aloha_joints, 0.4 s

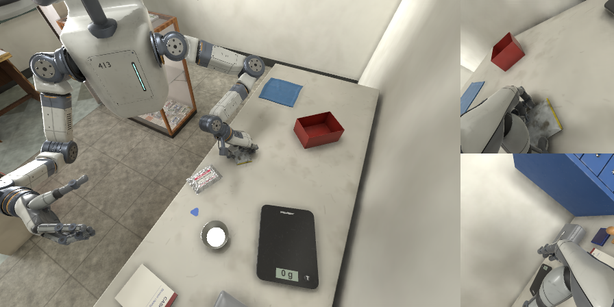R joints 26 21 3 97 -88 64 -139, 505 -88 1125, -8 100 3, 99 9 -5, 96, tips 15 -12 123, 21 106 124, 4 106 125, -13 107 122, -28 104 102. L joints 25 68 -54 126 34 -109 139, 307 336 851, 1 -1 -100, -3 -100 1, 35, tips 16 -12 110, 15 -82 110, 6 -44 74, -10 -40 66, -21 -39 60. Torso joints 599. Camera 762 184 1533, -57 13 -81, 27 96 -4
[0.437, 1.182, -0.951, 2.192, 0.591, -1.903, 2.431, 0.37, 0.016, -0.012, 0.110, 0.015, -0.082, 0.110, 0.006, -0.044, 0.074, -0.010, -0.040, 0.066, -0.021, -0.039, 0.060, 0.458, 0.366, 0.047, 1.687, -1.542, 1.119, -2.419, 1.00, 0.015, -0.012, 0.123, 0.021, 0.106, 0.124, 0.004, 0.106, 0.125, -0.013, 0.107, 0.122, -0.028, 0.104, 0.102, 0.599]

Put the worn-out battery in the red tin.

[0.440, 1.181, -0.949, 2.191, 0.593, -1.908, 2.427, 0.21, 0.015, -0.019, 0.110, 0.016, -0.074, 0.110, 0.006, -0.044, 0.070, -0.010, -0.040, 0.063, -0.021, -0.039, 0.057, 0.459, 0.366, 0.046, 1.686, -1.543, 1.119, -2.419, 1.00, 0.015, -0.012, 0.123, 0.021, 0.106, 0.124, 0.004, 0.106, 0.125, -0.013, 0.107, 0.122, -0.028, 0.104, 0.102, 0.599]
